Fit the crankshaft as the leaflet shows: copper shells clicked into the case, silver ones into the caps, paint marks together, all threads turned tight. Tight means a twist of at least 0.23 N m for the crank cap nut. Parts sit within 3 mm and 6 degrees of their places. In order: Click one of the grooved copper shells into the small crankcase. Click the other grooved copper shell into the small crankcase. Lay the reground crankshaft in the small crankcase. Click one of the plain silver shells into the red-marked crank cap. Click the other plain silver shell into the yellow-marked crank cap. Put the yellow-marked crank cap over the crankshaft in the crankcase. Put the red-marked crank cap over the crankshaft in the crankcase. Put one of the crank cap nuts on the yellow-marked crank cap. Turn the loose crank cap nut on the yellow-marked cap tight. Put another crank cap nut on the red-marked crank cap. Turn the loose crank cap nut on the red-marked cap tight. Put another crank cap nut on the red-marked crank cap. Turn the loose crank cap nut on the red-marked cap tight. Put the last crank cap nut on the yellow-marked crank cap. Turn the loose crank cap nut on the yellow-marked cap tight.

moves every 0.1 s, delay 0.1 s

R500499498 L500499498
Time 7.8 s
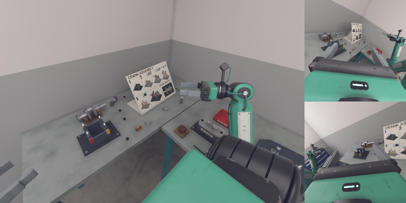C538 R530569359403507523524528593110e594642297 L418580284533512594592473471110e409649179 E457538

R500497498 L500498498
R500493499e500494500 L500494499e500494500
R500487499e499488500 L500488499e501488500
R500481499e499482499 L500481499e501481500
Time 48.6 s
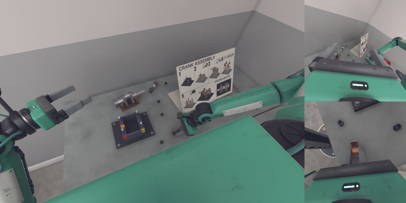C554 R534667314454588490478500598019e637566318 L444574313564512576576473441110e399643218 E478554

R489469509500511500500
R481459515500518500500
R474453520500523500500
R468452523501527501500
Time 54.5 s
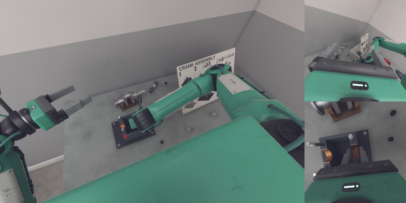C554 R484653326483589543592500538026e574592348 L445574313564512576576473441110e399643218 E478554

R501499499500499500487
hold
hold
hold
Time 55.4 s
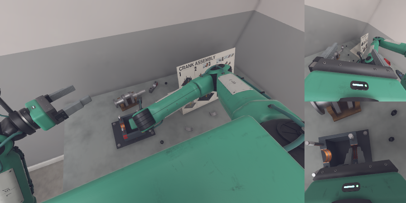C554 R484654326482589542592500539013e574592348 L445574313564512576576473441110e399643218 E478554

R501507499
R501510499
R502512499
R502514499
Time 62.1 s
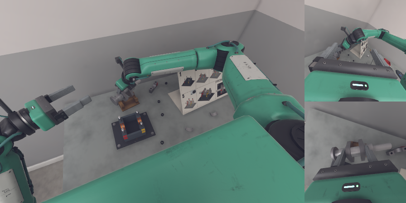C554 R460629363461587529560500580060e575570353 L445574313564512576576473441110e399643216 E478554

R502480488501481501500e509487500
R502481488501482502500e509489499
R502482488501481502500e510488499
R503482487501481501500e509490499
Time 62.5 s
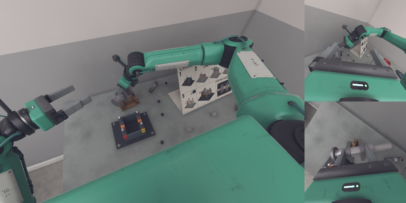C554 R460624359454587517534500594060e579565354 L445574313564512576576473441110e399643217 E478554

R504483487500481501500e508491499
R503482486500481501500
R504484487501481501500
R504484486501482501500
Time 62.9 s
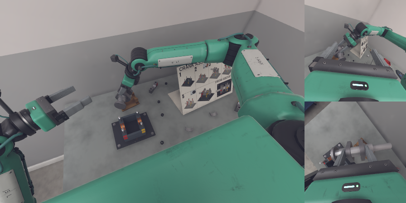C554 R461621354451587503506500600060e582563353 L445575313564512576576473441110e399643216 E478554

R504485486500482502500
R504484485500481502500
R505485486500481501500
R505486485500481501500
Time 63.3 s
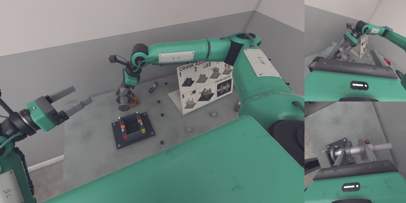C554 R462618349451587489478500598060e583562353 L445575313564512576576473441110e400643216 E478554

R504486485500481501500
R504487485500481501500
R505487485500481501500e495501501
R505487485500481501500e495501501
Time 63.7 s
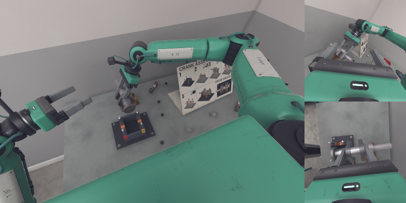C554 R464616344457587476451500587060e581563353 L445575313564512576576473441110e399643216 E478554

R505488485500482501500e492499502
R505488485500481501500e492499502
R506489485500481501500e491500502
R506488486499481501500e491500502 Le500498500
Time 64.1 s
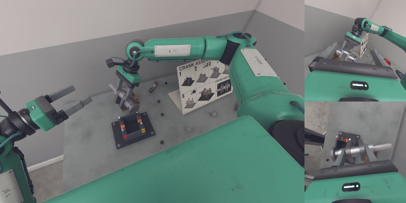C554 R466614338465587465429500570060e579563354 L445574313564512576576473441110e399643217 E478554

R506489486499481501500e489500502
R506489485499481501500e488499502
R506491485500482501500e489502501
R505491486500482501500e488500502 Le501498499
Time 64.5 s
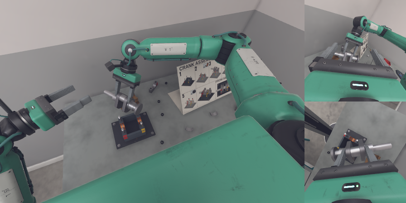C554 R468613332476587456412499547060e575563355 L445574313564512576576473441110e399643217 E478554

R506491486499481500500e486499502
R506492486499481500500e486500502
R505492487500481500500e485498502
R506493487500481501500e486500501
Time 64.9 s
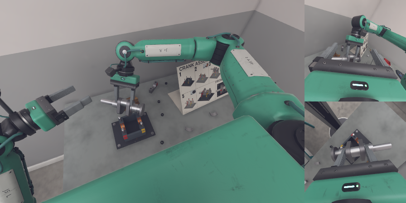C554 R470613327489587452402500521060e570564355 L445574313564512576576473441110e399643216 E478554

R506493488499481500500e486501501
R506494488499481500500e484500501
R506497489499481500500e483500501
R505498490499481500500e485499501
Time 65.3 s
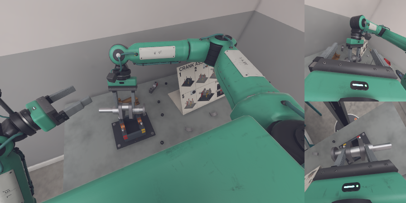C554 R472614322503587451400499493060e564565356 L445575313564512576576473441110e399643216 E478554

R504503492499483500500e484503500
R504508493500485500500e486506499
R503519495500490500500e491509499
R502526497499494499500e492513498
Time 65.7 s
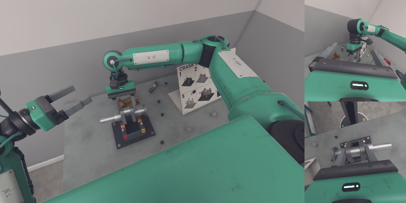C554 R474619319515587453405499468060e559567356 L445574313564512576576473441110e399643216 E478554

R502526499e494516497
R501518501e498510498
R501508500e498505499
R501499499e498501500
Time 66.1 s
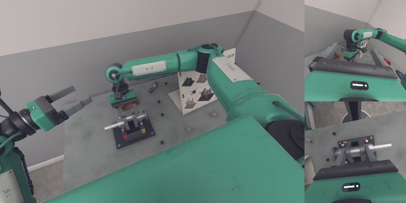C554 R474632318518587454407499463060e557573355 L445574313564512576576473441110e399643216 E478554

Re497499500
R500491500e499496501
Re499496501
hold
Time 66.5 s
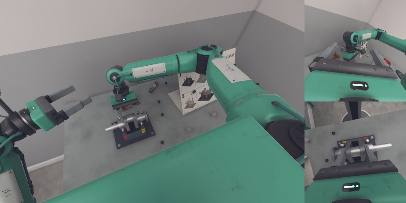C554 R474633318518587454407499463060e557574355 L445574313564512576576473441110e399643217 E478554

hold
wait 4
R500491499
hold
hold
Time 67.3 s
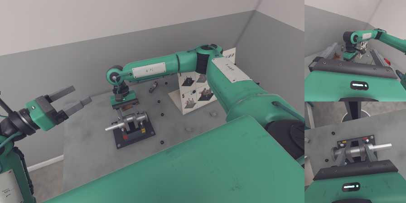C554 R474633318518587454407499463060e557574355 L445574313564512576576473441110e399643217 E478554

hold
R501492501500500500500
R501494501502499500500
R501496501504499501500
R500498501504500501500
R500500501
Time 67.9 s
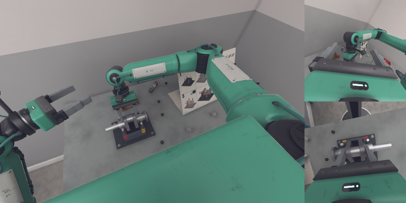C554 R474634318517589457408500462060e557573355 L445574313564512576576473441110e399643217 E478554

R500501501500500500500
R501501500
R501500500
R501500500
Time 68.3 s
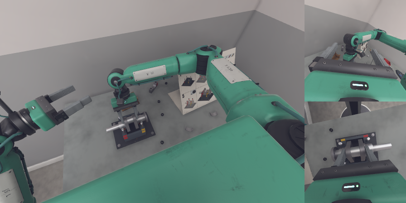C554 R474638318516589458408499462060e557575354 L445574313564512576576473441110e399643217 E478554

R500500499
R500499499500500499500
R500499499e496499500
R500497500e497499500
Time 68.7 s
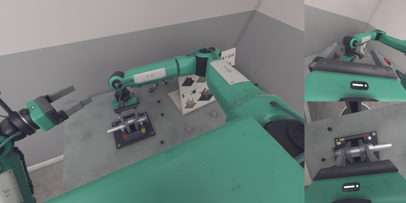C554 R474642318516590459407500462060e557577354 L445574313564512576576473441110e399643217 E478554

R500496499e498500500
R501494499500500499500e497499500
Re496499500
Re498497501
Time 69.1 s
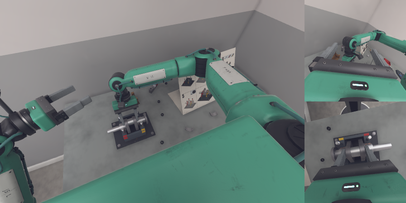C554 R474643318516590459407499462060e557577354 L445574313564512576576473441110e399643216 E478554

hold
hold
hold
R500491500499500500500
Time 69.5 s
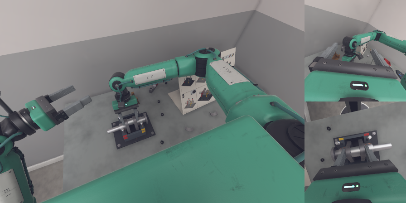C554 R474643318516590459407499462060e557577354 L445574313564512576576473441110e399643217 E478554

hold
hold
R500491500500500500500
R501499498501500500512
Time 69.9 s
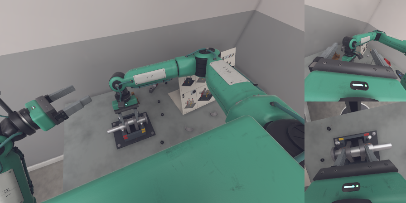C554 R474643318516589458407499462060e557577354 L445574313564512576576473441110e399643217 E478554

R501500498
R502503498
R502503499500499499500
hold
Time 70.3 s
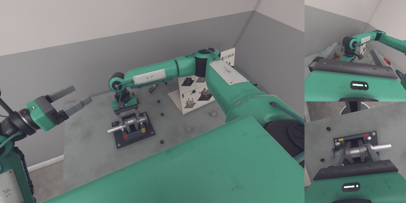C554 R474643319516590459407499462072e556577355 L445574313564512576576473441110e399643217 E478554

R501497500
R502492500500501500500
R508484501500504501500
R517478503500508501500
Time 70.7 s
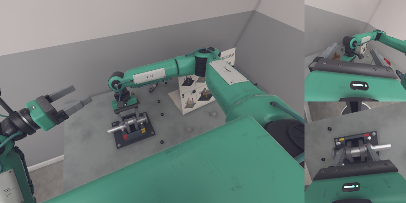C554 R474641319517590459407500462072e556577355 L445574313564512576576473441110e399643217 E478554

R531476508499515502500
R545476513498521503500
R554479516498525504500
R556480516498526503500e583487479
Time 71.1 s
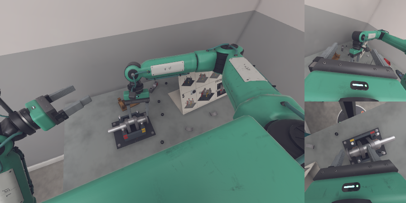C554 R488632323503589455401496485072e575573354 L445574313564512576576473441110e399643217 E478554

R555482517498526503500e579485472
R555483517498527503500e578483464
R556483517498527503500
R557483518498527503500
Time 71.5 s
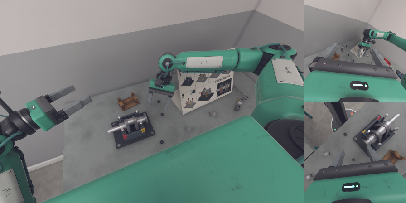C554 R510625331481588456403492524072e609567343 L445574313564512576576473441110e399643217 E478554

R556484518499526503500
R557484519499526504500
R557485519498526504500
R557485520498527503500
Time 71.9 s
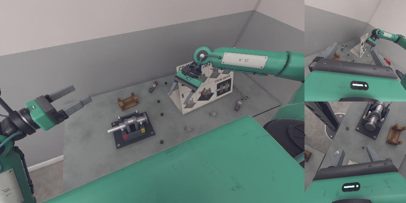C554 R533618339461585465420488559072e635560320 L444574313564512576576473441110e398643218 E478554

R555485519498526503500
R552487518499524503500
R541490514499519502500
R528493510499513501500
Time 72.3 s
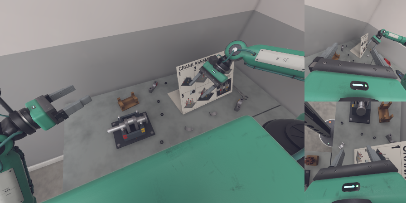C554 R556613348447583480447486584072e650553296 L444574313564512576576473441110e398643218 E478554

R514496504499507501500
R505498501
hold
hold
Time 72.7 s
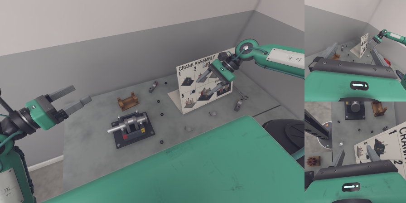C554 R561612350445582484455487588072e652550289 L444574314564512576576473441110e398643218 E478554

hold
hold
R498499499
R497499499
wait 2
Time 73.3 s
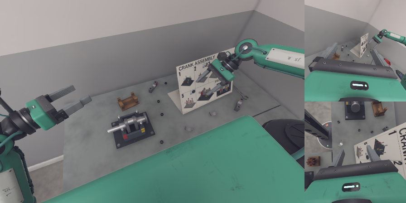C554 R561612350445582484455487588072e652550290 L444574313564512576576473441110e398643218 E478554

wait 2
L501499500500501500500
L506497503501503499500
L512495506501505499500
L518493509502507499500
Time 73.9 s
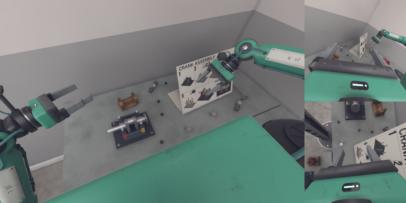C554 R561612350445582484455487588072e652550290 L446573315566511574574473438110e398643219 E478554

L524491511502509499500
L530489513502511499500
L537487514502513499500e503492540
L544486514503515500500e503488544
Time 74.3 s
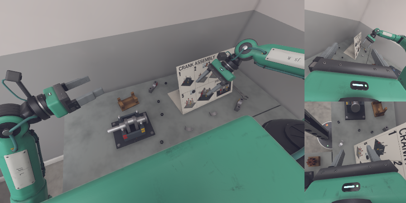C554 R561612350445582484455487588072e652550290 L457570320576508565564474428110e400642231 E478554

L551485513503517501500e505485549
L557485510503519502500e507481553
L563485507503520504500e508476555
L567487504504520506500e509471556
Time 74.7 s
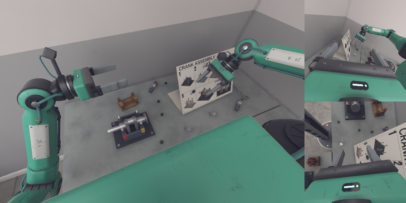C554 R561612350445582484455487588072e652550289 L479564326589508544545478413110e402635250 E478554

L570490499504520508500e511466556
L571495495503520510500e512461555
L570501492503519512500e513457553
L566507489504518514500e514454549
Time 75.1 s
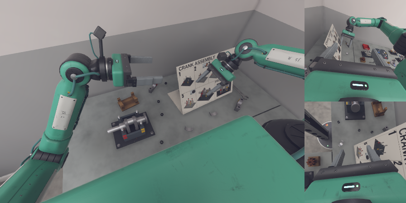C554 R561612350445582484455487588072e652550289 L508561326597518518520486403110e406622273 E478554

R499498498 L563513487504517515500e516451546
L556518487504515516500e517449541
L549524488504513517500e517451535
L541528489504511518500e518451530
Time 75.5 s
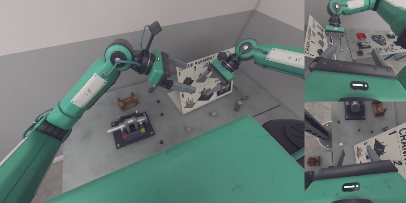C554 R561612350445582484455487588072e652550289 L534568322592539497500493400110e412602292 E478554

L533530492504510517500e517452526
L525530495504508516500e517456521
L518528498504506515500e517460517
L513525500504504513500e515465513
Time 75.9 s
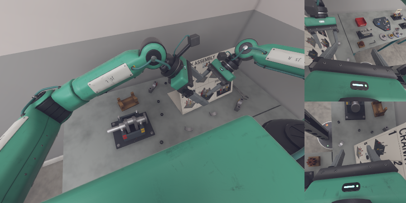C554 R560612350445582484455487588072e652550289 L547581319579560488487497401110e419583303 E478554

L508523502504503512500e513470510
L505518502503502509500e512477507
L502513502502501507500e510482505
L501508501502501505500e507489503
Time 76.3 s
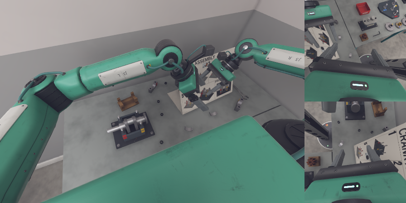C554 R560612350445582484455487588072e652550289 L550590321568572488484499401110e424571307 E478554

Le504496501
Re501503502 L499500499
hold
hold
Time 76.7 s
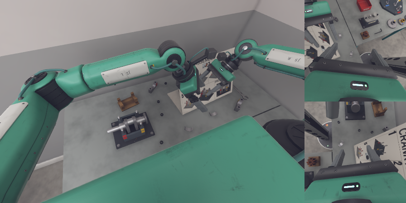C554 R560612350445582484455487588072e652550289 L551592321565575489483500402110e425568308 E478554

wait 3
L499498497
hold
hold
L499499498
